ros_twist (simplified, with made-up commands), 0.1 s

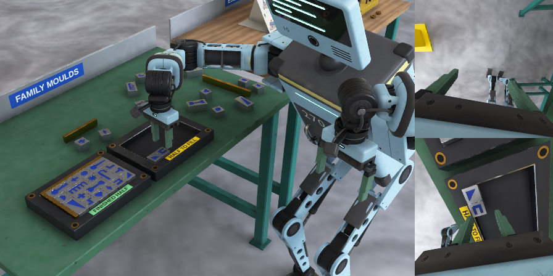R 532 -296 77, 0 0 -100, 18 -98 0, 48. L 443 316 275, 0 0 -100, 0 -100 0, 110. Base. Camera 1199 830 997, -49 -66 -57, -80 60 0

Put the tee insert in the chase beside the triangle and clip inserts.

right_twist: {linear: {x: -0.144, y: -0.188, z: 0.017}, angular: {x: 0.00, y: -0.01, z: -0.70}}
right_gripper: {position: 0.048}
left_twist: {linear: {x: 0.000, y: 0.000, z: 0.000}, angular: {x: 0.00, y: 0.00, z: 0.00}}
left_gripper: {position: 0.110}
cmd_vel: {linear: {x: 0.000, y: 0.000}, angular: {z: 0.00}}
